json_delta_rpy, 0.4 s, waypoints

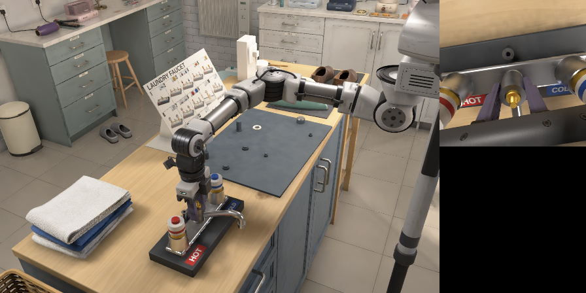R 637 434 83, -4 0 -100, 13 -99 0, 35. Base. Camera 106 1108 838, 46 -70 -54, -85 -52 -5

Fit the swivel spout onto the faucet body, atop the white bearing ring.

{"arm": {"position": {"x": -0.1, "y": 0.0, "z": -0.9}, "rotation": {"roll": 0.1, "pitch": 0.0, "yaw": 0.3}, "grip": 0.46}, "base": {"forward": -0.5, "left": 0.0, "turn_left": 0.0}}
